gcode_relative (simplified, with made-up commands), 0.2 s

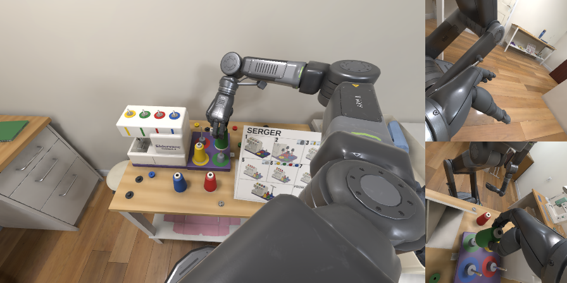R 379 -341 972, 0 0 -100, -46 89 0, 33, tips 15 23 124, 24 71 125, 6 70 125, -10 43 55, -22 42 51. L -82 334 539, -77 44 -47, 51 86 -3, 96, tips 15 12 123, 21 -106 124, 4 -106 125, -13 -107 122, -28 -104 102. Base. Head -37 49. Camera 60 -49 1420, 51 -40 -76, -61 -80 1

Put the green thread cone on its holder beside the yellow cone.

T1 G91 G1 X0.1 Y0.0 Z-29.9 A0.0 B0.0 C0.0 S18.0
